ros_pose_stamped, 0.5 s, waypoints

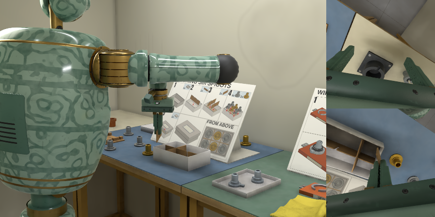R 358 -200 105, 1 1 -100, -38 93 1, 2. L 452 353 96, 0 -1 -100, -1 100 -1, 110. Base. Camera -888 -965 471, 84 50 -19, 51 -86 0
right_pose: {position: {x: 0.3583, y: -0.2000, z: 0.1049}, orientation: {x: -0.192, y: 0.981, z: 0.005, w: 0.006}}
right_gripper: {position: 0.0017}
left_pose: {position: {x: 0.4516, y: 0.3527, z: 0.0956}, orientation: {x: 0.004, y: -1.000, z: 0.006, w: 0.000}}
left_gripper: {position: 0.1100}
base: {forward: 0.0000, left: 0.0000, turn_left: 0.000}

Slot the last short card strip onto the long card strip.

right_pose: {position: {x: 0.3326, y: -0.3202, z: 0.0930}, orientation: {x: -0.023, y: 1.000, z: 0.000, w: 0.000}}
right_gripper: {position: 0.0000}
left_pose: {position: {x: 0.4517, y: 0.3529, z: 0.0955}, orientation: {x: 0.004, y: -1.000, z: 0.005, w: 0.000}}
